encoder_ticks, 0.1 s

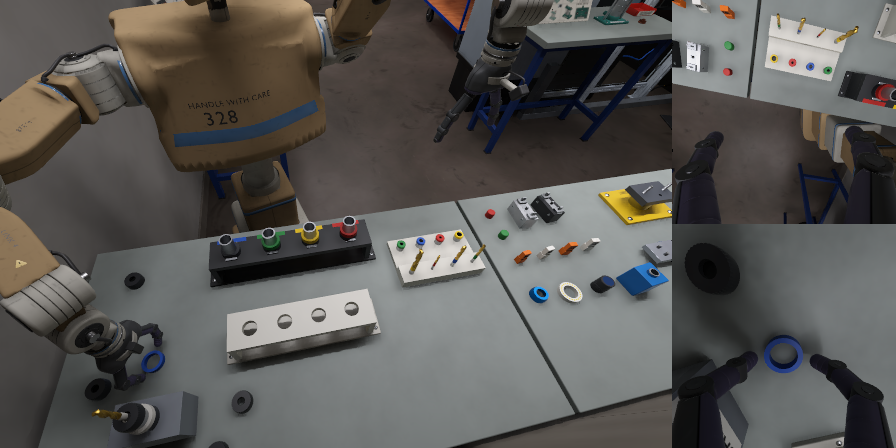R joints 96 38 -124 73 -61 12 -19, 449 -386 28, 0 0 -100, -83 56 0, 55, tips 0 -36 146, 0 36 146. L joints 137 -11 107 91 84 45 -76, 368 420 334, 0 0 -100, 0 -100 0, 126, tips 0 75 146, 0 -74 147. Torso joints 549. Base. Camera 752 -92 738, -53 27 -81, 43 90 2
3142,2478,637,2881,1349,2190,1835,55,0,-36,146,0,36,146,3605,1925,3264,3080,2998,2559,1189,126,0,75,146,0,-74,147,549,0,0,2048

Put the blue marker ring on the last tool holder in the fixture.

3122,2472,637,2868,1365,2183,1833,56,0,-36,146,0,36,146,3605,1925,3264,3080,2998,2559,1188,126,0,75,146,0,-74,147,549,0,0,2048
